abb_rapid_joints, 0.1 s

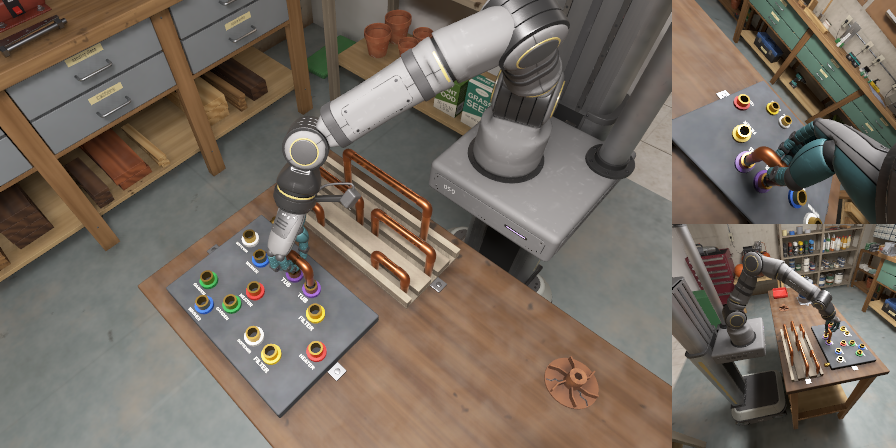R joints -19 31 -45 99 52 42 -55, 534 -98 95, -16 2 -99, 99 7 -15, 10, tips 13 27 105, 18 50 105, 4 49 104. Torso joints 534. Base. Camera 748 269 768, -37 -45 -81, -71 70 -6
MoveAbsJ [-18.8,31.0,-44.8,98.5,52.3,42.3,-55.0], vmax, fine, tool0;
g_MoveTo 10.2;
Set_thumb [13.2,26.8,104.5];
Set_index [17.7,49.8,105.2];
Set_middle [3.7,49.3,104.2];
Set_torso [534.4];
Set_base [0.0,0.0,0.0];

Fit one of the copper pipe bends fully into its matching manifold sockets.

MoveAbsJ [-18.0,31.6,-44.1,98.5,53.2,42.2,-55.7], vmax, fine, tool0;
g_MoveTo 0.0;
Set_thumb [13.3,45.3,97.6];
Set_index [17.2,41.5,102.2];
Set_middle [4.0,39.6,99.1];
